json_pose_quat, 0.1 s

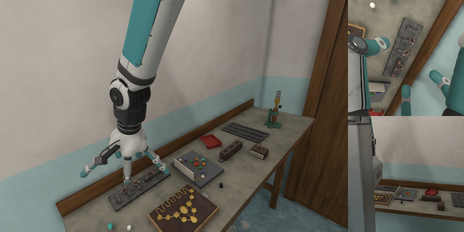R 681 90 175, 32 4 -94, 78 -58 24, 88, tips 0 -52 147, 113 -37 129, 31 42 147, -30 42 147, -113 -37 129. Base. Camera 274 262 501, 67 -63 -40, -71 -70 -9
{"arm": {"position": [0.681, 0.090, 0.175], "rotation": [0.056, 0.874, 0.456, 0.157], "gripper": 0.088, "thumb": [0.000, -0.052, 0.147], "index": [0.113, -0.037, 0.129], "middle": [0.031, 0.042, 0.147], "ring": [-0.030, 0.042, 0.147], "little": [-0.113, -0.037, 0.129]}, "base": [0.000, 0.000, 0.000]}

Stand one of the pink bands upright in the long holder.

{"arm": {"position": [0.692, 0.083, 0.161], "rotation": [0.049, 0.878, 0.458, 0.126], "gripper": 0.080, "thumb": [0.000, -0.047, 0.147], "middle": [0.028, 0.038, 0.147], "ring": [-0.027, 0.038, 0.147]}}
